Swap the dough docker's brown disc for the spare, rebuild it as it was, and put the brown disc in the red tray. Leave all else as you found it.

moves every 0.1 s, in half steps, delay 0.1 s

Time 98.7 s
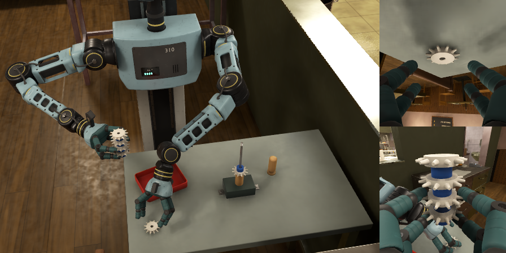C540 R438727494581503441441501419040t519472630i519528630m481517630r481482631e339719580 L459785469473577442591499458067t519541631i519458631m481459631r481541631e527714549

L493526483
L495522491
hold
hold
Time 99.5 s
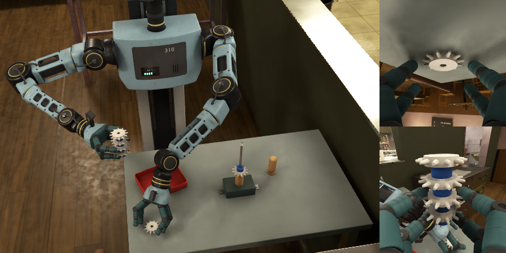C540 R438727494581503441441501419040t519472630i519528630m481517630r481482631e339719580 L457788467473577442591500458067t519541631i519459631m481459631r481541631e522718550

Ri501474490m501485494r501515494 Lt500488500i500512500m500512500r500488500
Ri501474491m501486495r501515494 Lt500488500m500512500r500488500
Ri501474491m501486495r501516494 L504500502t500488500i500512500m500512500r500488500
Ri501474491m501486495r501516494 Lt500488500i500512500m500512500r500488500
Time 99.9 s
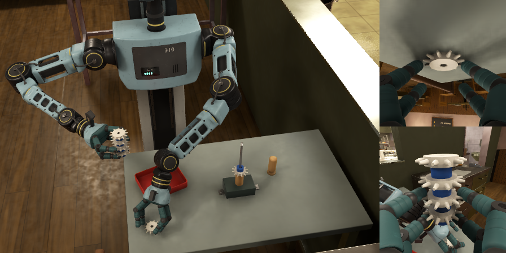C540 R438727494581503441441501419040t519471630i519527630m481517630r481482631e339719580 L457788467473577442591500457045t519529631i519468631m481471631r481529631e522718550

Ri501474491m501486495r501516494 Lt500487500i500512500m500512500r500488500
Ri501474491m501486495r501516494 Lt500488500i500512500m500512500r500488500
Ri501474491m501486495r501516494 Lt500493499i500514499m500505500r500494500
Ri501474491m501486495r501516494 Lt500492499i500515499m500505500r500495500
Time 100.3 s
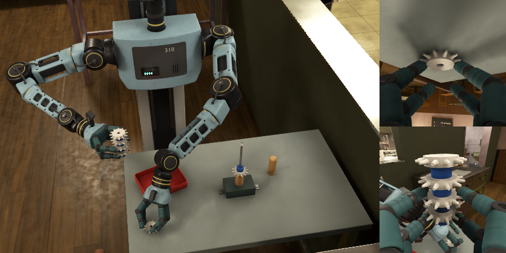C540 R438727494581503441441501419040t519471630i519527630m481517630r481482631e339719580 L457788467473577442590500457035t518522633i519471633m481484631r481516631e523718550

Ri501474491m501486495r501516494 Lt500490496i500513496m500508497r500492497
Ri501474491m501486495r501516494 Lt500483493i500522492m500517492r500483492
Ri501474491m501486495r501516494 Lt500478490i500531487m500523488r500477487
Ri501474491m501486495r501516494 Lm500517491r500483491
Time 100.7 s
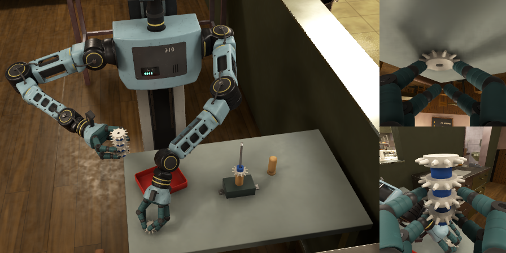C540 R438727494581503441441501419040t519471630i519527630m481517630r481482631e339719580 L457788467473577442591500457034t518520632i519471632m481494627r481506627e523718550

Ri501474491m501486495r501516494 Lm500513493
Ri501474491m501486495r501516494 Lt500480492
Ri501474491m501486495r501516494
Ri501474491m501486495r501516494 L501502503500500500500
Ri501474491m501486495r501516494
Ri501474491m501486495r501516494
Ri501474491m501486495r501516494
Ri501474491m501486495r501516494
Ri501474491m501486495r502516494 L501494503
Ri501474491m501486495r502516494 L501482503
Ri501474491m501486495r502516494 L510464507
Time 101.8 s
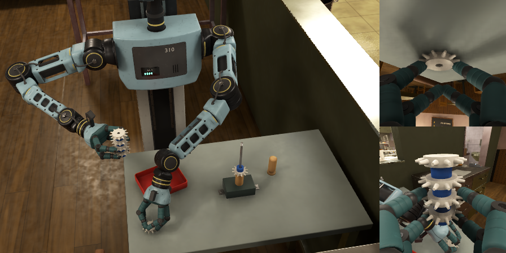C540 R438727494581503441441501419040t519471630i519527630m481517630r481482631e339719580 L457788467473577442591500457034t518520631i519471632m481494627r481505627e523718550

Ri501474491m501486495r502516494 L523442513500498500500t500485495i500524493m500506497r500494497
Ri501474491m501486495r502516494 L545422526500494500500t500489497i500517496m500500501r500500501
Ri501474491m501486495r502516494 L570406538500490500500t500488496i500518495m500501499r500499499e591428508
Ri501474491m501486495r502516494 L591396550500488500500t500486496i500521494m500504498r500495498e608422521
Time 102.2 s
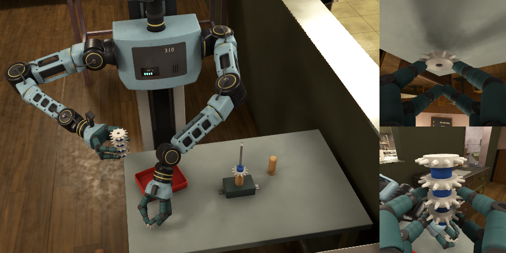C540 R438727494581503441441501419040t519471630i519527630m481517630r481482631e339719580 L461779469474577442591500459034t518521632i519471632m481493628r481507628e532710550

Ri501474491m501486495r502516494 L606390557500486500500t500484495i500524493m500507496r500492496e618416537
Ri501474491m501486495r502516494 L612386563502486501500t500483494i500526491m500509495r500490495e615424547
Ri501474491m501486495r502516494 L614384564502486501500t500481493i500529490m500512494r500489494e613426561
Ri501474491m501486495r502516494 L614384564503486499500t501479492i500531489m500513493r500487493
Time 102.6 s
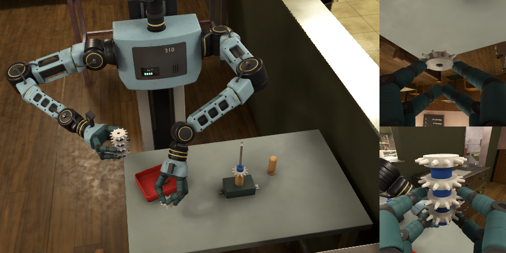C540 R438727494581503441441501419040t519471630i519527630m481517630r481482631e339718580 L478762477478577440594500466034t518521632i519471632m481494627r481505627e551697556

Ri501474491m501486495r502516494 L616386563501486498500i500531488
Ri501474491m501486495r502516494 L615384562501486498500m500513493
Ri501474491m501486495r502516494 L616384563502486501500
Ri501474491m501486495r502516494 L616386563502484501500e578464595
